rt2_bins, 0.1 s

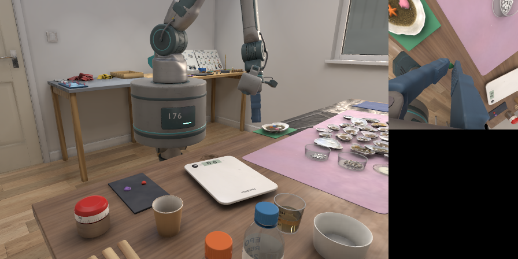R 343 251 86, 25 -3 -97, 84 -49 23, 10. Base. Camera 1151 -274 346, -90 31 -31, 33 94 0

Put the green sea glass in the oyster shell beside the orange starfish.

0 118 145 123 122 123 156 229 128 128 128
